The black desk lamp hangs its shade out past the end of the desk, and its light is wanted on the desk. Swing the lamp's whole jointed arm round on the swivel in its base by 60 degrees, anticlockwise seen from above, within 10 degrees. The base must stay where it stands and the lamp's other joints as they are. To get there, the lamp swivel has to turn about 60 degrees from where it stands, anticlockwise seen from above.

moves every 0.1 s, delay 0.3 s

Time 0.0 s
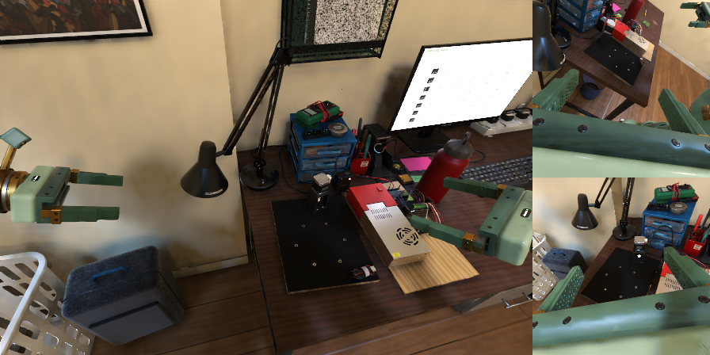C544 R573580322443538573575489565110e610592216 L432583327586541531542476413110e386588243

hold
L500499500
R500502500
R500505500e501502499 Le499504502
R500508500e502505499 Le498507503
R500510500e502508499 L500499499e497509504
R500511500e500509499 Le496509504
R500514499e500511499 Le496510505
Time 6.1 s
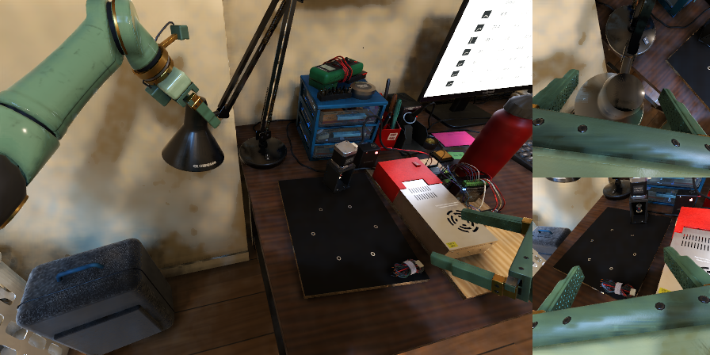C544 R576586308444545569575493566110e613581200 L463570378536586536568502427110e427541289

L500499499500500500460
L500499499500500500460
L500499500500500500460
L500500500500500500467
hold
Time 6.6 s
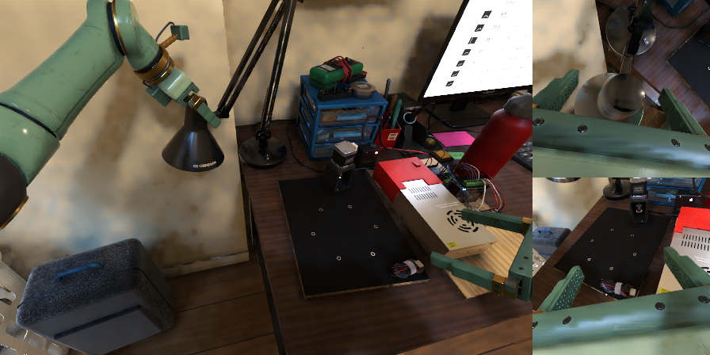C544 R576586308444545569575493566110e613581200 L463570378536586537568502427095e427541289

L500499499500500500497
L501499499500499500500
L504499495500496500496
L508499490500492500500
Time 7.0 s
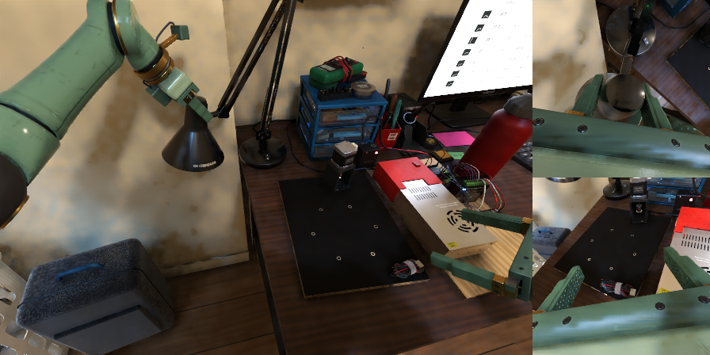C544 R576586308444545569575493566110e612581200 L463570378536586537568502427049e427541289

L513499485500488500500
L518500482500484500500
L522500482500483499500e491504497
L523500482499483499500e494494499
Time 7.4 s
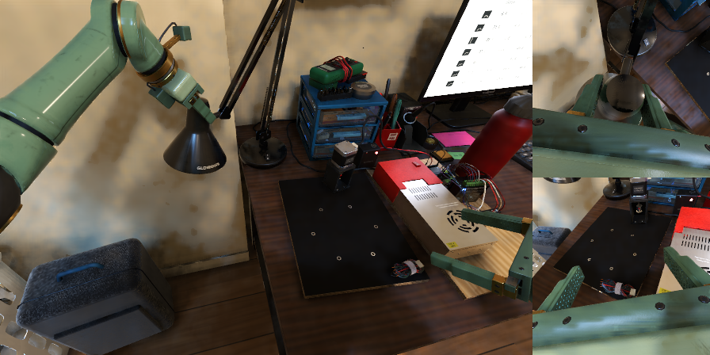C544 R576586307444545569575493566110e613581200 L465570375532586540574503433049e425543289

L524500484499483499500e500488501
L525500485499483499500e506485503
L525500487499483500500e512482504
L526500488499483500500e517480504
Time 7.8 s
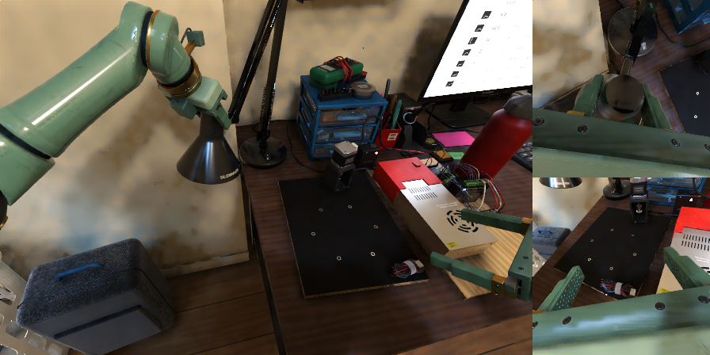C544 R577586308444545569575493566110e613581200 L474570368521585548589503455049e420545287

L527500490500483499500e521478504
L527499492500483499500e528478504
L527499494499483500500e534482503
L528499496499483500500e539484501
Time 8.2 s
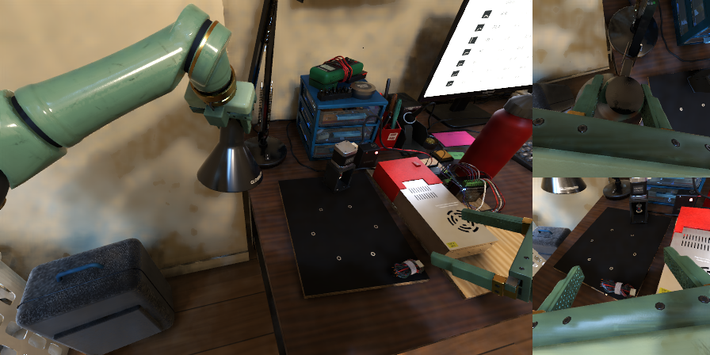C544 R576586307444545569575493566110e613581200 L484570363507586551598503481048e425538289

L527499499500484499500e541489500
L524498500501486499500
L518498500501489499500
L513498500500493499500
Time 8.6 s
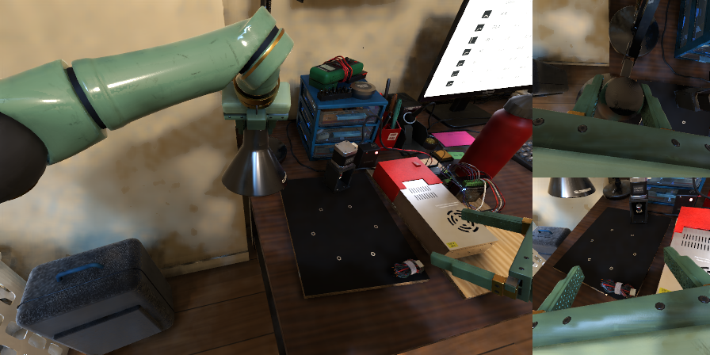C544 R576586307444545569575493566110e613581200 L496570362493586551600503508048e439530290

L507498500
hold
hold
hold
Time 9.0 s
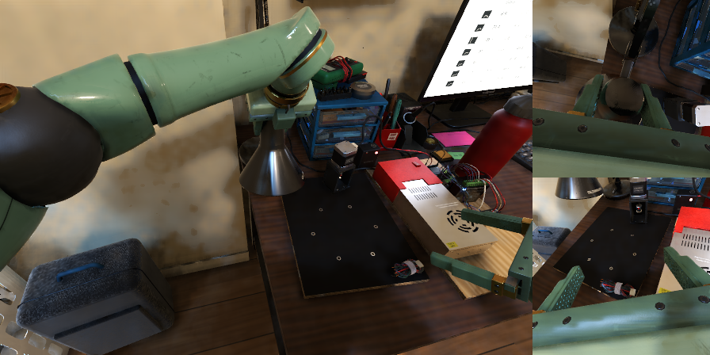C544 R576586308444545569575493566110e612581200 L502570362486586549597503523048e453528289

hold
L501499500500501500540
L501499500500500500540
L500499499501500499540
L499500499501500499529
L499500500
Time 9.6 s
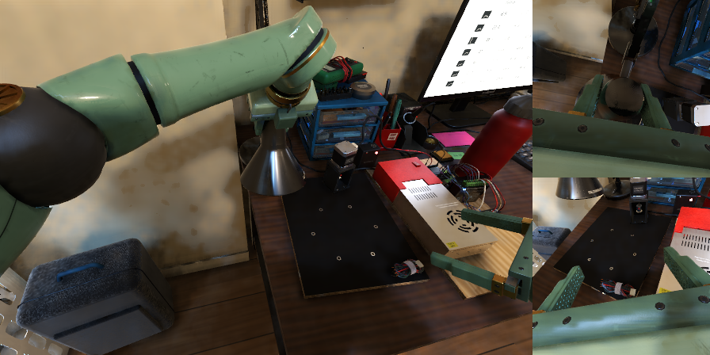C544 R576586308444545569575493566110e613581200 L503570362486586549597503523050e455528289

hold
L502492496500504500500
L504479488500510500500
L506467482500514500500
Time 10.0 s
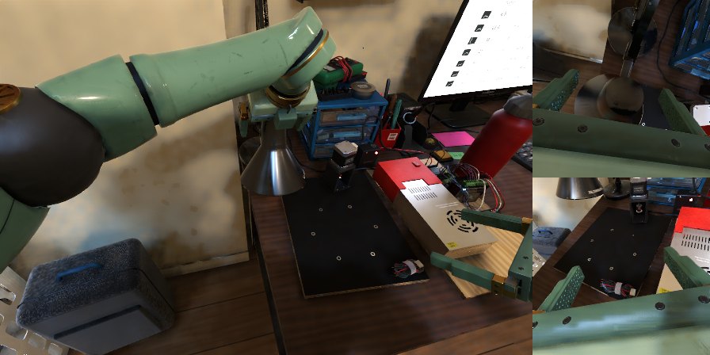C544 R576586308444545569575493566110e613581200 L503570362486585550597502523110e454528289

L507461480499517500500
L507461481499518500500
L506465483500516500500
L505475488500511500500
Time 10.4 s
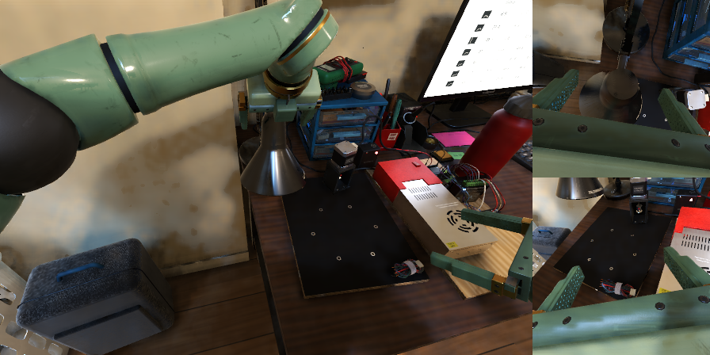C544 R576586308443545569575493566110e613581200 L504562358492585552599502511110e449524289

L503488494
hold
hold
L499499500
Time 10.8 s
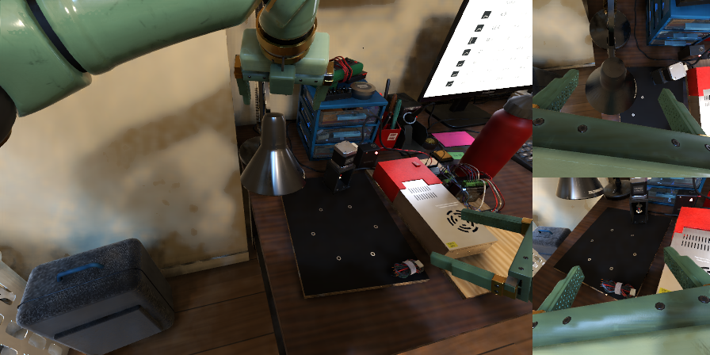C544 R576586308443545569575493566110e613581200 L507548351504585552599503489110e444516287

hold
hold
hold
hold
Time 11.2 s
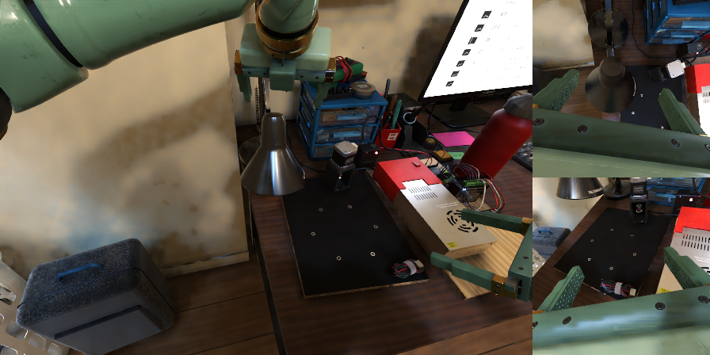C544 R576586308444545569575493566110e612581200 L507548351504586552599503488110e444515287

hold
hold
hold
hold
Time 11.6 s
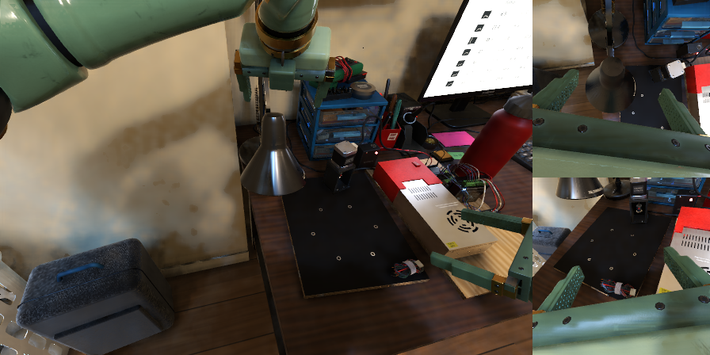C544 R576586308444545569575493566110e612581200 L507548351504586552599503488110e443515287

hold
hold
hold
hold
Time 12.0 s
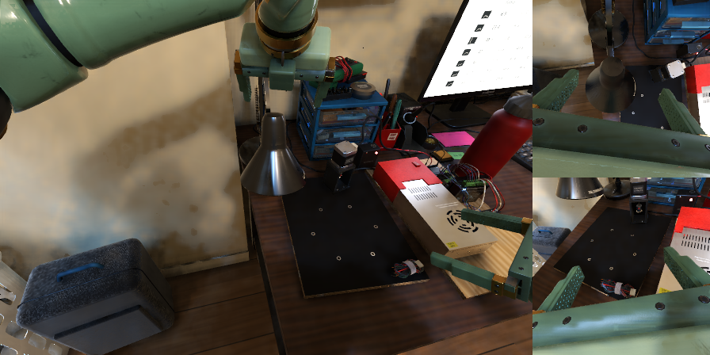C544 R576586308444545569575493566110e612581200 L507548351504586552599503488110e443515287

done
